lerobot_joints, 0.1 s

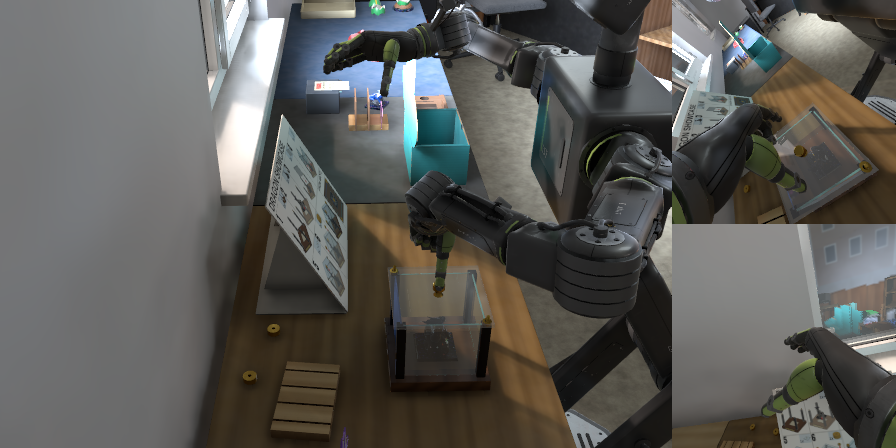R joints 95 59 -68 139 -140 67 -56, 455 -92 1277, 50 72 -47, 86 -36 35, 96, tips 15 -12 123, 21 106 124, 4 106 125, -13 107 122, -28 104 102. L joints 110 63 -113 127 122 -53 -47, 316 148 1024, -3 0 -100, 13 99 -1, 72, tips 15 12 123, 17 -106 124, 5 -44 78, -10 -40 66, -22 -39 60. Torso joints 459. Camera 480 1144 1754, 1 -84 -54, -100 0 -2
{"right_j1.pos": 94.8, "right_j2.pos": 59.0, "right_j3.pos": -67.7, "right_j4.pos": 139.5, "right_j5.pos": -140.4, "right_j6.pos": 66.6, "right_j7.pos": -56.0, "right_grip.pos": 100, "right_thumb_x.pos": 14.9, "right_thumb_y.pos": -12.0, "right_thumb_z.pos": 123.1, "right_index_x.pos": 21.1, "right_index_y.pos": 105.6, "right_index_z.pos": 124.2, "right_middle_x.pos": 3.9, "right_middle_y.pos": 106.3, "right_middle_z.pos": 125.3, "right_ring_x.pos": -12.5, "right_ring_y.pos": 106.7, "right_ring_z.pos": 121.6, "right_little_x.pos": -28.1, "right_little_y.pos": 104.4, "right_little_z.pos": 102.2, "left_j1.pos": 109.6, "left_j2.pos": 63.5, "left_j3.pos": -112.5, "left_j4.pos": 126.6, "left_j5.pos": 122.3, "left_j6.pos": -53.5, "left_j7.pos": -47.1, "left_grip.pos": 75, "left_thumb_x.pos": 14.7, "left_thumb_y.pos": 11.8, "left_thumb_z.pos": 123.0, "left_index_x.pos": 16.9, "left_index_y.pos": -105.9, "left_index_z.pos": 123.6, "left_middle_x.pos": 5.4, "left_middle_y.pos": -44.0, "left_middle_z.pos": 78.0, "left_ring_x.pos": -9.9, "left_ring_y.pos": -40.4, "left_ring_z.pos": 65.8, "left_little_x.pos": -21.7, "left_little_y.pos": -39.2, "left_little_z.pos": 59.5, "t1.pos": 459.2}

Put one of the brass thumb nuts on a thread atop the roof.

{"right_j1.pos": 94.8, "right_j2.pos": 59.0, "right_j3.pos": -67.7, "right_j4.pos": 139.5, "right_j5.pos": -140.4, "right_j6.pos": 66.6, "right_j7.pos": -56.0, "right_grip.pos": 100, "right_thumb_x.pos": 14.9, "right_thumb_y.pos": -12.0, "right_thumb_z.pos": 123.1, "right_index_x.pos": 21.1, "right_index_y.pos": 105.6, "right_index_z.pos": 124.3, "right_middle_x.pos": 3.9, "right_middle_y.pos": 106.3, "right_middle_z.pos": 125.3, "right_ring_x.pos": -12.6, "right_ring_y.pos": 106.7, "right_ring_z.pos": 121.6, "right_little_x.pos": -28.2, "right_little_y.pos": 104.3, "right_little_z.pos": 102.2, "left_j1.pos": 109.6, "left_j2.pos": 63.4, "left_j3.pos": -112.5, "left_j4.pos": 126.6, "left_j5.pos": 122.3, "left_j6.pos": -53.5, "left_j7.pos": -47.1, "left_grip.pos": 75, "left_thumb_x.pos": 14.7, "left_thumb_y.pos": 12.5, "left_thumb_z.pos": 122.8, "left_index_x.pos": 15.3, "left_index_y.pos": -105.2, "left_index_z.pos": 123.8, "left_middle_x.pos": 6.4, "left_middle_y.pos": -43.9, "left_middle_z.pos": 74.4, "left_ring_x.pos": -9.9, "left_ring_y.pos": -40.4, "left_ring_z.pos": 66.0, "left_little_x.pos": -21.5, "left_little_y.pos": -39.3, "left_little_z.pos": 59.5, "t1.pos": 459.1}
